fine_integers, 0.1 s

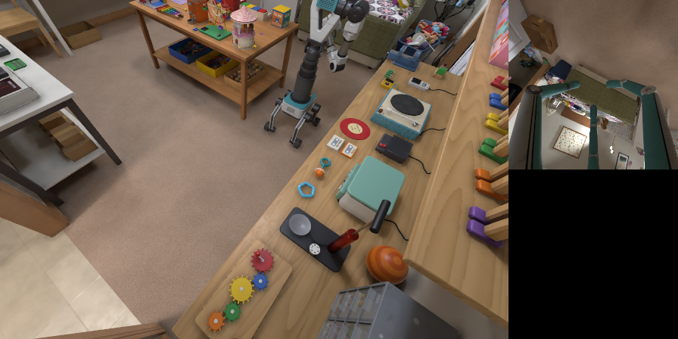R 525 3 783, 77 -6 -63, 8 100 0, 60, tips 0 -36 200, 31 18 199, -31 18 200. Base. Camera -1646 -618 1661, 47 30 -83, 61 -79 6
52507,298,78276,970,22526,-429,5959,0,-3648,19961,3115,1814,19943,-3097,1844,19988,0,0,0

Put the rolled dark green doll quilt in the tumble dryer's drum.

52506,308,78269,963,22526,-446,6012,0,-3623,19963,3126,1804,19942,-3098,1805,19988,6545,-6,-4
